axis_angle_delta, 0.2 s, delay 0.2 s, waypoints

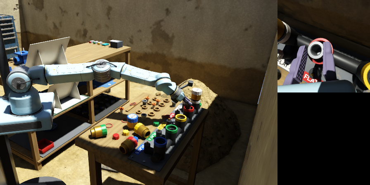R 904 -215 127, 77 -18 -62, -23 -97 0, 29. Base. Camera 341 -1201 674, 25 88 -41, 97 -26 3

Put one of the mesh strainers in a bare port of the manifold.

position: 0.1 0.1 -1.9; rotation: -0.03 -0.78 0.62 0.1; gripper: 2.7
base: 0.0 0.0 0.0
